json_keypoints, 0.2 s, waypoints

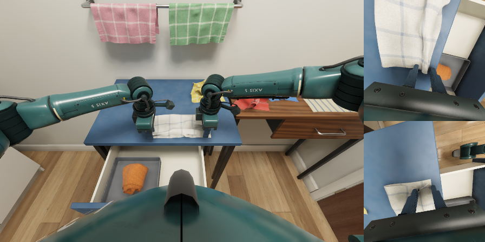R 481 -94 195, 1 0 -100, -100 0 -1, 34. L 468 120 194, 1 0 -100, -100 0 -1, 30. Base. Head 0 48. Camera 108 0 667, 67 0 -74, 0 -100 0
{"right": {"points": [479.1, -94.3, 314.5, 507.4, -93.7, 194.8, 453.7, -93.9, 194.2]}, "left": {"points": [467.3, 120.8, 314.1, 443.1, 120.3, 193.9, 493.4, 120.5, 194.3]}, "base": [0.0, 0.0, 0.000], "head": [-0.002, 0.838]}

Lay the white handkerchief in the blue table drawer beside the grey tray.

{"right": {"points": [477.8, -95.4, 318.0, 506.0, -94.7, 198.3, 452.2, -94.9, 197.7]}, "left": {"points": [466.4, 120.8, 317.6, 442.1, 120.3, 197.4, 492.3, 120.5, 197.8]}, "base": [0.0, 0.3, 0.000], "head": [-0.002, 0.823]}
